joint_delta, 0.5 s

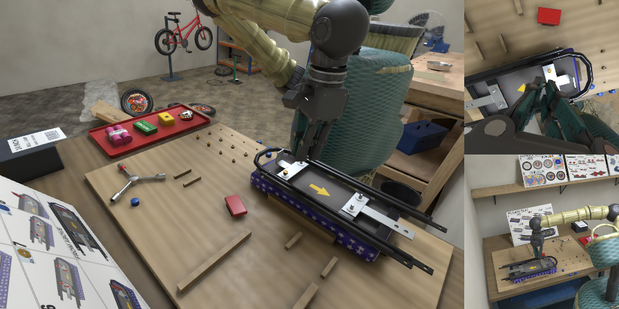R joints 128 9 80 97 -53 -83 -69, 571 206 140, 0 0 -100, -48 -88 0, 9. Torso joints 404. Camera 978 428 415, -55 -62 -56, -77 64 5

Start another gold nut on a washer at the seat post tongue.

R508389487411526525637498
